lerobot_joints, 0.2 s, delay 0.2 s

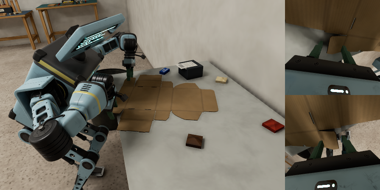R joints 138 61 -81 140 109 -78 82, 367 -164 826, 0 34 -94, -4 -94 -34, 60. L joints 138 65 -83 135 111 -79 69, 385 188 828, -2 -35 -94, -4 -94 35, 60. Torso joints 206. Base. Camera 647 -956 1396, -14 85 -51, 99 12 -7
{"right_j1.pos": 137.7, "right_j2.pos": 60.9, "right_j3.pos": -81.3, "right_j4.pos": 139.7, "right_j5.pos": 108.6, "right_j6.pos": -77.7, "right_j7.pos": 82.3, "right_grip.pos": 55, "left_j1.pos": 138.1, "left_j2.pos": 64.7, "left_j3.pos": -82.8, "left_j4.pos": 135.4, "left_j5.pos": 111.3, "left_j6.pos": -78.9, "left_j7.pos": 69.0, "left_grip.pos": 55, "t1.pos": 206.3, "forward.pos": 0.0, "left.pos": 0.0, "turn_left.pos": 0.0}

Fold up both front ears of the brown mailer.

{"right_j1.pos": 140.2, "right_j2.pos": 57.6, "right_j3.pos": -81.5, "right_j4.pos": 138.9, "right_j5.pos": 110.1, "right_j6.pos": -74.7, "right_j7.pos": 85.6, "right_grip.pos": 55, "left_j1.pos": 138.8, "left_j2.pos": 61.1, "left_j3.pos": -81.1, "left_j4.pos": 134.5, "left_j5.pos": 113.2, "left_j6.pos": -77.1, "left_j7.pos": 71.7, "left_grip.pos": 55, "t1.pos": 204.3, "forward.pos": 0.0, "left.pos": 0.0, "turn_left.pos": 0.0}
